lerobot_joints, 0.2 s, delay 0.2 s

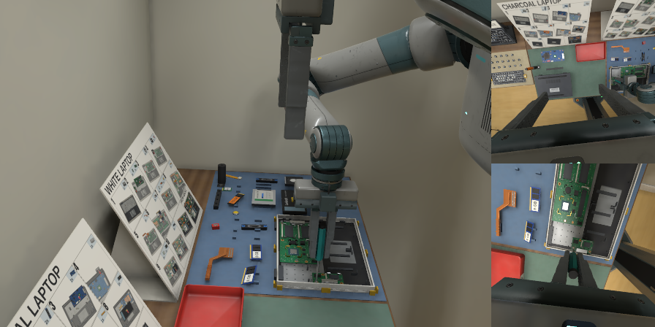R joints 63 35 -101 131 56 -87 10, 372 -124 95, 1 -1 -100, -100 -1 -1, 19. L joints 117 43 -91 117 -64 96 -105, 486 194 513, 0 0 -100, 0 -100 0, 128. Torso joints 874. Base. Camera 550 908 736, -1 -92 -39, -100 -1 3
{"right_j1.pos": 63.4, "right_j2.pos": 34.7, "right_j3.pos": -100.7, "right_j4.pos": 131.5, "right_j5.pos": 56.0, "right_j6.pos": -86.5, "right_j7.pos": 9.6, "right_grip.pos": 15, "left_j1.pos": 117.5, "left_j2.pos": 43.1, "left_j3.pos": -91.2, "left_j4.pos": 117.1, "left_j5.pos": -64.1, "left_j6.pos": 96.3, "left_j7.pos": -104.7, "left_grip.pos": 100, "t1.pos": 874.3, "forward.pos": 0.0, "left.pos": 0.0, "turn_left.pos": 0.0}

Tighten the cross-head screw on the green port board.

{"right_j1.pos": 52.0, "right_j2.pos": 35.4, "right_j3.pos": -87.5, "right_j4.pos": 130.9, "right_j5.pos": 53.5, "right_j6.pos": -95.3, "right_j7.pos": 69.9, "right_grip.pos": 0, "left_j1.pos": 117.4, "left_j2.pos": 43.1, "left_j3.pos": -91.2, "left_j4.pos": 117.0, "left_j5.pos": -64.2, "left_j6.pos": 96.3, "left_j7.pos": -104.7, "left_grip.pos": 100, "t1.pos": 874.8, "forward.pos": 0.0, "left.pos": 0.2, "turn_left.pos": 0.0}
